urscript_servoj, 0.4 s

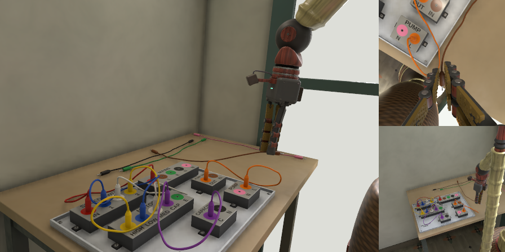R joints -9 -8 25 125 4 34 142, 406 75 118, 6 5 -100, 69 -72 0, 10. Torso joints 140. Camera 107 737 316, 65 -73 -22, -74 -67 6
servoj([-0.1657, -0.1325, 0.4347, 2.1739, 0.0728, 0.6016, 2.4812])
rq_move(236)
set_torso([0.140])

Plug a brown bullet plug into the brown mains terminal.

servoj([-0.1379, -0.1306, 0.4017, 2.0960, 0.2262, 0.7294, 1.8154])
rq_move(255)
